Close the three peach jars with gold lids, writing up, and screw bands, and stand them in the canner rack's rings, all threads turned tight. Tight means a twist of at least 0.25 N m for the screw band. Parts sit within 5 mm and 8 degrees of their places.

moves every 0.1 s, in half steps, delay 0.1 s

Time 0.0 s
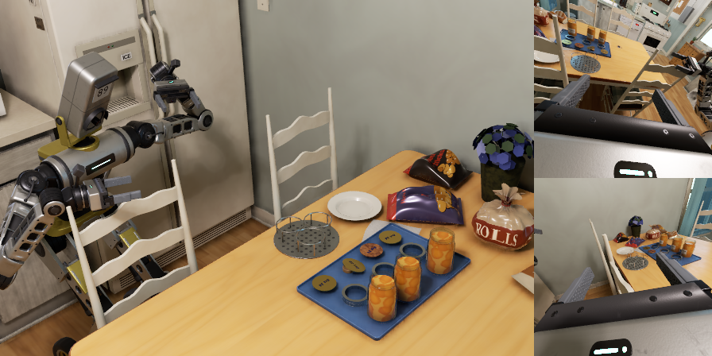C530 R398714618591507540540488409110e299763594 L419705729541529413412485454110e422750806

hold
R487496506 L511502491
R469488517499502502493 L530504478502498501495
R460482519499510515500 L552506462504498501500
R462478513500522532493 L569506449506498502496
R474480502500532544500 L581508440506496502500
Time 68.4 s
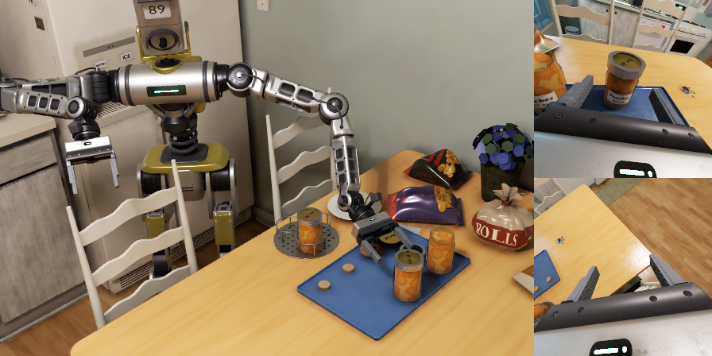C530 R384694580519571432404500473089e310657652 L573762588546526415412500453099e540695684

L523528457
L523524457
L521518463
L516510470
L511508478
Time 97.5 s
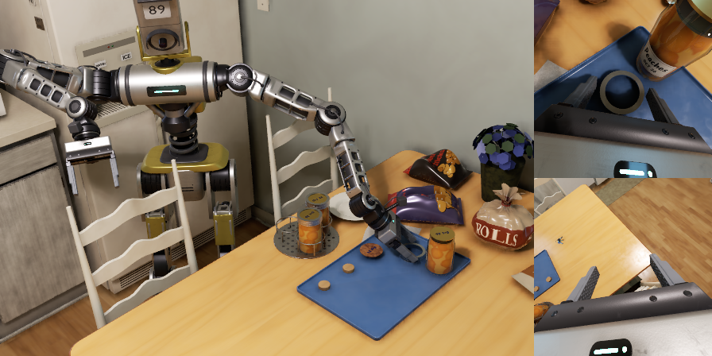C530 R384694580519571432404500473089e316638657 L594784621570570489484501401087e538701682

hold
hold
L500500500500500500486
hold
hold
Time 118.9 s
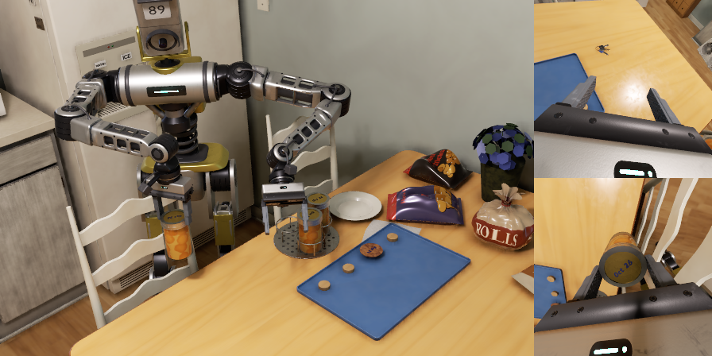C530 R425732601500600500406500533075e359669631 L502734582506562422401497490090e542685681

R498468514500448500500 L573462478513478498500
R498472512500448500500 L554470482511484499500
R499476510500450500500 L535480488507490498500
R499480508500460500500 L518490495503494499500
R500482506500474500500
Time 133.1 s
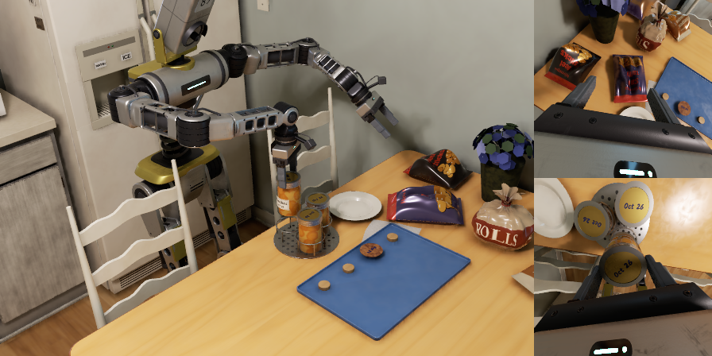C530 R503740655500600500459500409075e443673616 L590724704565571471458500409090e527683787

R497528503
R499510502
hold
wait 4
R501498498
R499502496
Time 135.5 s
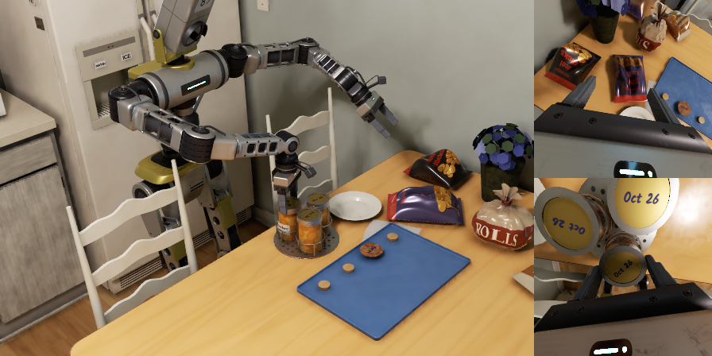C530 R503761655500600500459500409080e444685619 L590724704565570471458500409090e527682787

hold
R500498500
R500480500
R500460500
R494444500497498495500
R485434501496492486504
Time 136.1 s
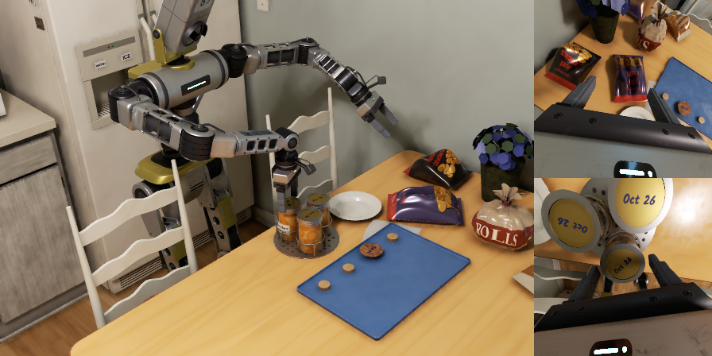C530 R503757655500600500459500409086e444683618 L590724704565570471458500409090e527683787

R472432501492486472500
R460436501490480461505
R450438505488476454500
R449438507488476454500
R453444508490478459500
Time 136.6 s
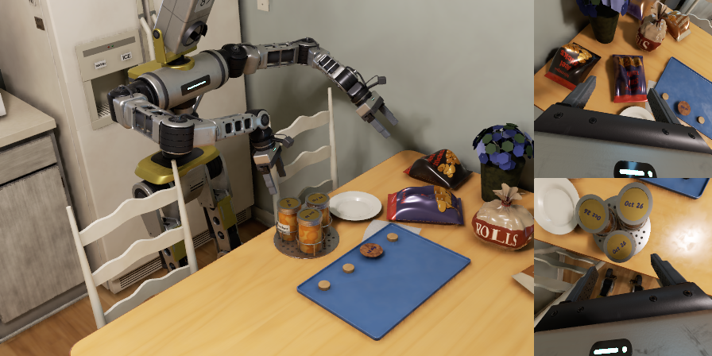C530 R495739655529596494473502404093e431671606 L590724704565570471458500409090e527683787

R460452508490480465500
R470466507494486475500
R482478505495492484503e478490491
R491490501
R497496501499498497500
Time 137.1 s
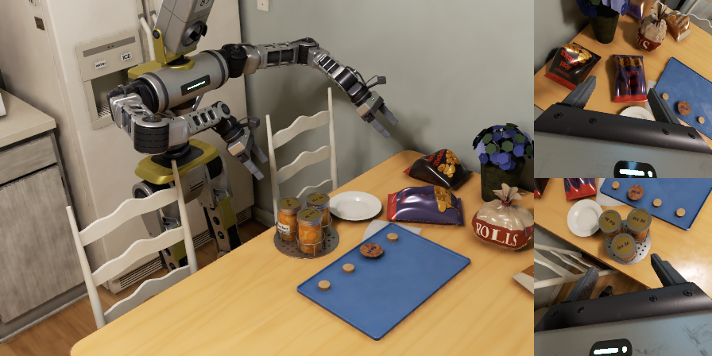C530 R485728656556582494489500401094e419667599 L590724704565570471458500409090e527683787

hold
hold
hold
hold
hold
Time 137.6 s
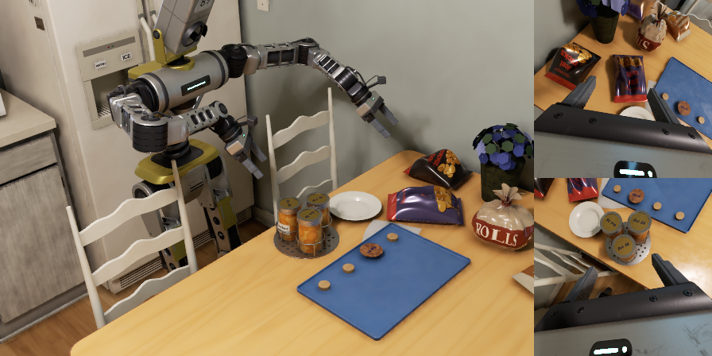C530 R485727657558582494489500401096e418667599 L590724704565570471458500409090e527683787

hold
hold
hold
hold
hold
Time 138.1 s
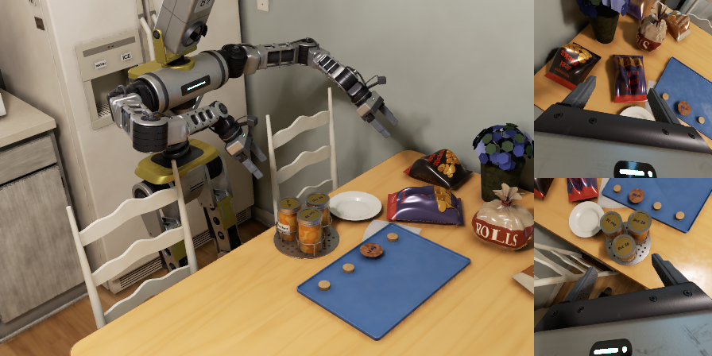C530 R485727657557582494489500401096e418667599 L590724704565570471458500409090e527683787

done
